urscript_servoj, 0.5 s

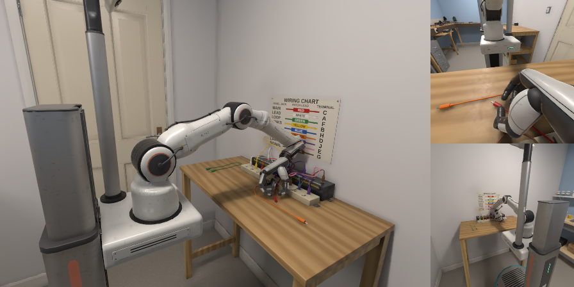R joints -4 63 56 -132 -139 97, 584 -38 16, -24 -50 -83, -89 46 -2, 7, tips 24 46 154, 25 88 156, 9 62 105, -14 57 94, -30 56 84. Torso joints 556. Base. Camera -81 -642 472, 48 84 -24, 87 -50 1
servoj([-0.0611, 1.1056, 0.9687, -2.2968, -2.4206, 1.6847])
rq_move(242)
set_thumb([0.024, 0.046, 0.154])
set_index([0.025, 0.088, 0.156])
set_middle([0.009, 0.062, 0.105])
set_ring([-0.014, 0.057, 0.094])
set_little([-0.030, 0.056, 0.084])
set_torso([0.556])
set_base([0.000, 0.000, 0.0000])

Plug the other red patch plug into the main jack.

servoj([-0.0318, 1.1644, 0.9335, -2.2512, -2.4488, 1.7336])
set_index([0.025, 0.087, 0.156])
set_ring([-0.014, 0.057, 0.093])
set_base([0.000, 0.000, -0.0001])
